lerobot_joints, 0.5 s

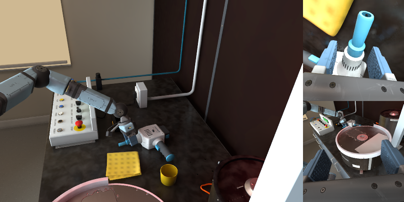R joints 55 19 -17 95 -68 80 -43, 607 -127 457, -13 99 -7, 99 14 9, 94. L joints 93 107 -119 81 -67 45 -160, 321 861 37, 41 -6 -91, -78 50 -38, 58. Torso joints 273. Camera 851 80 866, -40 75 -53, 87 49 3
{"right_j1.pos": 54.7, "right_j2.pos": 18.7, "right_j3.pos": -17.2, "right_j4.pos": 94.5, "right_j5.pos": -67.9, "right_j6.pos": 80.1, "right_j7.pos": -43.2, "right_grip.pos": 100, "left_j1.pos": 92.7, "left_j2.pos": 107.5, "left_j3.pos": -119.4, "left_j4.pos": 81.2, "left_j5.pos": -67.1, "left_j6.pos": 44.7, "left_j7.pos": -159.5, "left_grip.pos": 61, "t1.pos": 272.5}

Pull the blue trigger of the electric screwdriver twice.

{"right_j1.pos": 54.7, "right_j2.pos": 18.7, "right_j3.pos": -17.2, "right_j4.pos": 94.5, "right_j5.pos": -67.9, "right_j6.pos": 80.1, "right_j7.pos": -43.2, "right_grip.pos": 100, "left_j1.pos": 90.6, "left_j2.pos": 109.9, "left_j3.pos": -113.6, "left_j4.pos": 83.2, "left_j5.pos": -69.7, "left_j6.pos": 48.4, "left_j7.pos": -156.1, "left_grip.pos": 73, "t1.pos": 272.6}
